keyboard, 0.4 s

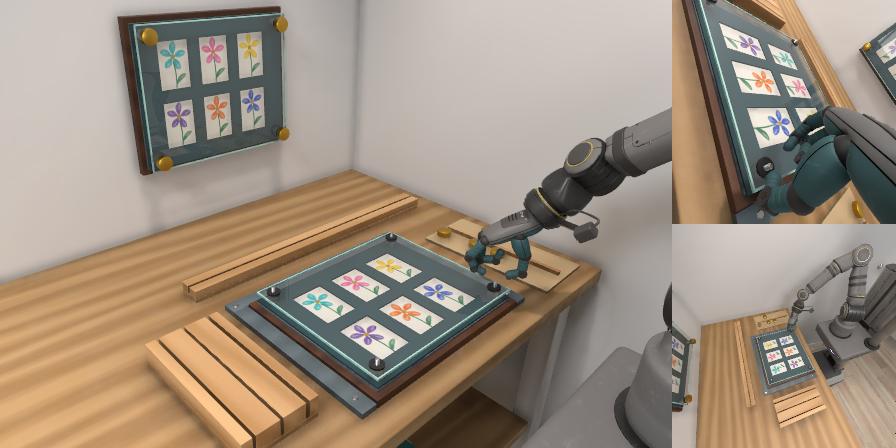R 255 456 727, 0 100 0, -98 0 22, 16, tips 14 19 91, 14 59 92, 5 37 60. Base. Camera 511, 1 45 89, 100 -2 0

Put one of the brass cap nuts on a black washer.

> w1 z2 thumb 0 -3 3 index 0 4 5 middle 0 0 6
